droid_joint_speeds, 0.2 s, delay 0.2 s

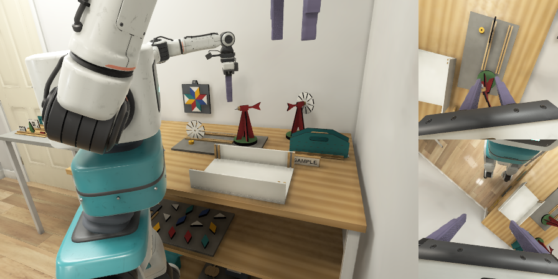R joints 153 8 -130 65 -26 101 -140, 431 -88 1302, 0 0 -100, 0 100 0, 128. L joints 120 72 -117 72 98 -94 -12, 453 558 1030, 1 0 -100, 18 98 0, 40. Torso joints 390. Base. Camera 164 -631 1311, 14 92 -37, 98 -17 -7

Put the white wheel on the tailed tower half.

[0.00, 0.00, 0.00, 0.00, 0.00, 0.00, 0.00, 0.00, 0.08, 0.72, 0.16, 0.47, -0.38, -0.21, -0.65, 0.69, 0.000, 0.000, 0.000, 0.00]
